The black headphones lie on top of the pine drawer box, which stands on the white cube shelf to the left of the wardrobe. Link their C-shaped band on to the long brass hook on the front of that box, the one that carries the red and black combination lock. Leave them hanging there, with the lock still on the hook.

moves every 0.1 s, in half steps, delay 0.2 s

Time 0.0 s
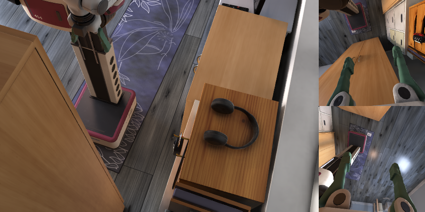C564 R314737452500600500405500532100e299678509 L449711409499600500595500468100e488668453

hold
L496500501503498505500
L489502498505494511500
L479500495508490522500
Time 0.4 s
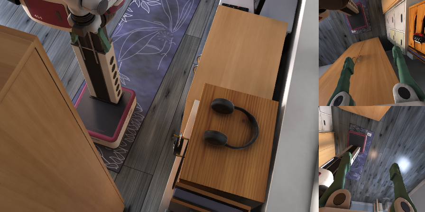C564 R314737452500600500405500532100e299678509 L448711409499600500595501469100e488668453

L471498493512484531500
L462490487515480543500
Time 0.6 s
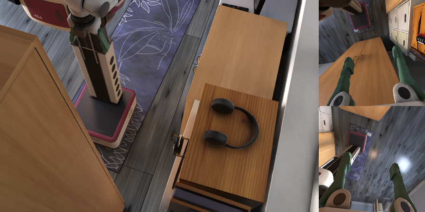C564 R314737452500600500405500532100e299678509 L447712409493600502596507471100e489668452

L454480479516476552496
L451466471516474555500
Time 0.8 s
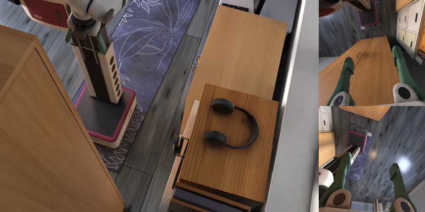C564 R314737452500600500405500532100e299678509 L443711408480598507595521479100e491671450

L451454468514474556500
L455444463511472558500
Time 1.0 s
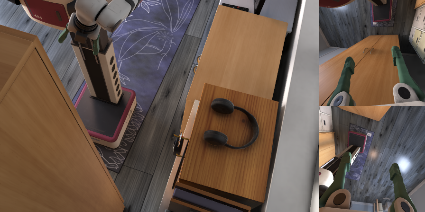C564 R314737452500600500405500532100e298678509 L438708406460591510590541489096e495674446

L462434458509472559500
L471424454509472559500
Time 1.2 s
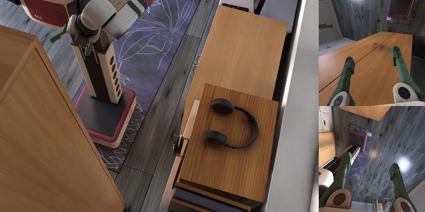C564 R314737452500600500405500532100e298678509 L433703402440580509580560501096e498678443

L480418450509472559497
L491412445509470559500
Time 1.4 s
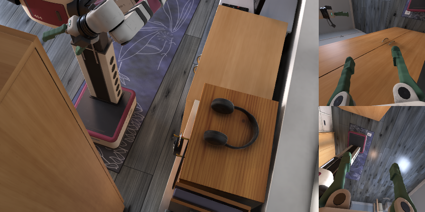C564 R314737452500600500405500532100e298678509 L429695397423564505564576511096e502683441

L502408440508470558500
L513404438510470556496
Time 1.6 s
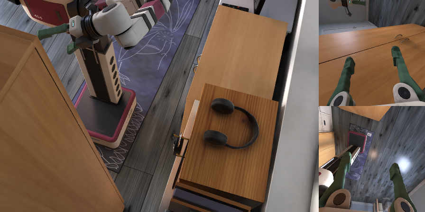C564 R314737452500600500405500532100e298678509 L427688393414550500549585518096e504687439

L524404437511470558500
L536404436511470558500
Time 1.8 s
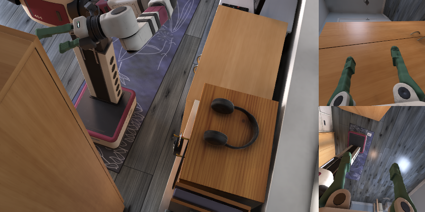C564 R314737452500600500405500532100e298678509 L428675385404526489522594528092e506691437

L548408433511468558500
L562414431513468557500
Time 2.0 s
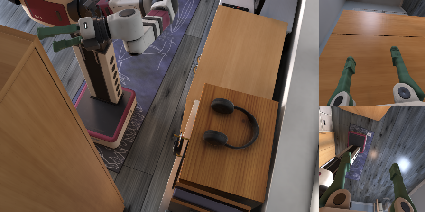C564 R314737452500600500405500532100e298678509 L431665378402505479498594534092e508694436

L573420430514468556497
L585428429516468555500
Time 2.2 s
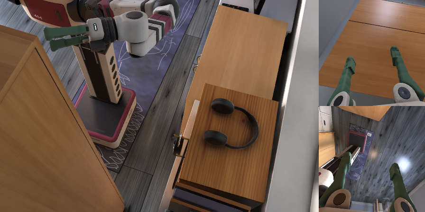C564 R314737452500600500405500532100e298678509 L437655370407486467474589537092e509698434

L593438431516468555500
L599452432519468555500
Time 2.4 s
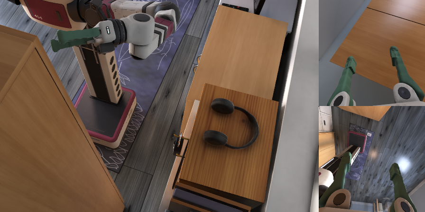C564 R314737452500600500405500532100e298678509 L443649365413474458457582538089e510701432

L605464430520466554497
L610478431524466552500
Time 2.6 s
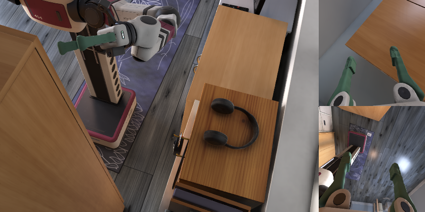C564 R314737452500600500405500532100e298678509 L454642357425460447437569537089e510704430

L614492433525468551500
L613510439527466549500
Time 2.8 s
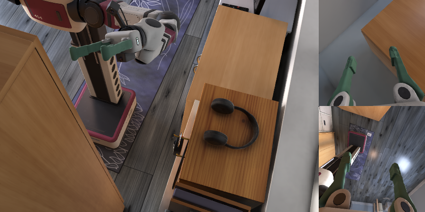C564 R314737452500600500405500532100e298678509 L468638347446450432417546532086e510708428

L614528440530466547500
L612544444532466546500
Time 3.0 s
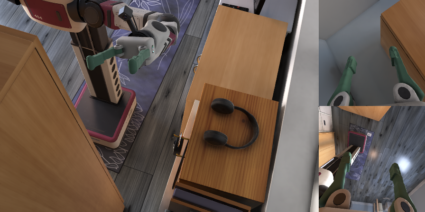C564 R314737452500600500405500532100e298678509 L478637342460448424409531528086e510709426

L608560449533466545497
L603574456537466543500
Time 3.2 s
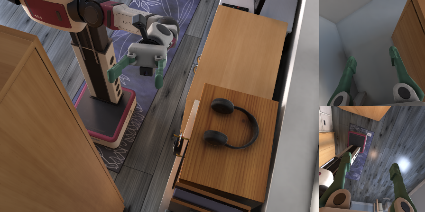C564 R314737452500600500405500532100e298678509 L493642334483454413401506516086e510711425

L597586465538466542496
L590598472541464538500
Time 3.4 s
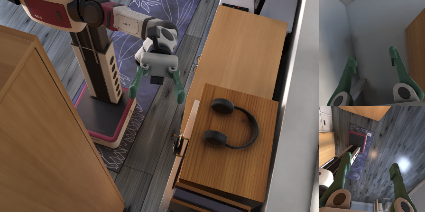C564 R314737452500600500405500532100e298678509 L502647329497462408401492507086e509713422

L582608482542466536500
L573614493543466534497
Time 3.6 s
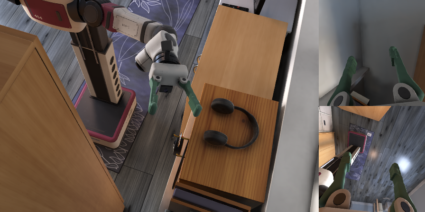C564 R314737452500600500405500532100e298678509 L515660324517480403404473489086e508715420

L567618502543466531497
L561622514545466527500
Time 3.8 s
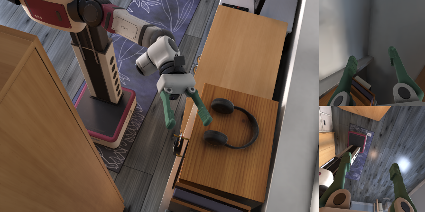C564 R314737452500600500405500532100e299678509 L524672322530499405411464473081e507718417

L553624524547464526500
L547624533546464524500
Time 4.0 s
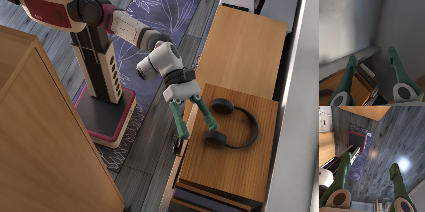C564 R314737452500600500405500532100e299678509 L529682322538513409418460460079e505720415

L540624540546464521500
L535622554549462517500
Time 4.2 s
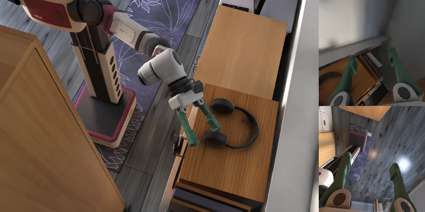C564 R314737452500600500405500532100e299678509 L536699325549538421431462439079e504722412

L530618564549462515497
L524606566545464513500
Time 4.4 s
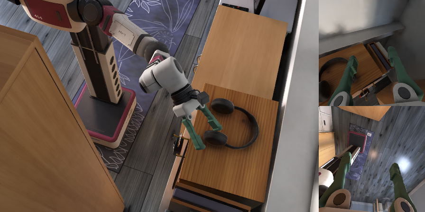C564 R314737452500600500405500532100e299678509 L541713330555554436443469424079e502725410

L519586562538468510500
L514562551531476506500
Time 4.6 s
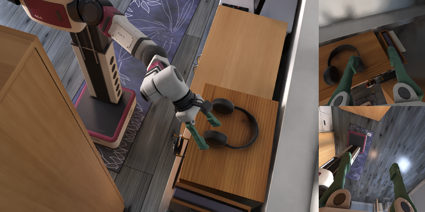C564 R314737452500600500405500532100e299678509 L544726337559567455455481413079e500728408

L508544540524482503500
L504526527516488501500
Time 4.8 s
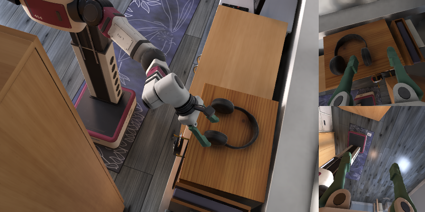C564 R314737452500600500405500532100e299678509 L545735343561574471466492406076e499730407

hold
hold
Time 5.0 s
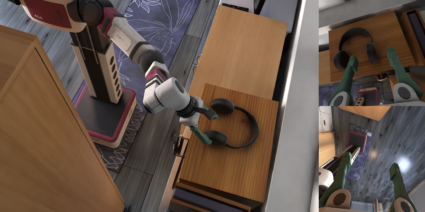C564 R314737452500600500405500532100e299678509 L546738346561576479470498405076e498732406

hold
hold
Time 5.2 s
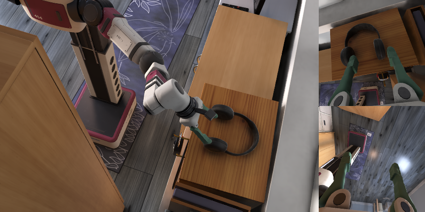C564 R314737452500600500405500532100e299678509 L546739348562577482472500404076e497732405

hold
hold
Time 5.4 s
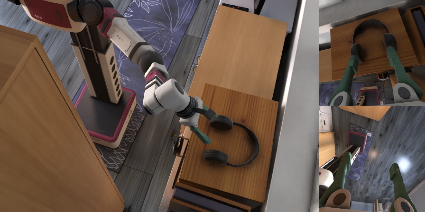C564 R314737452500600500405500532100e299678509 L546739348562577482472500404076e497732405

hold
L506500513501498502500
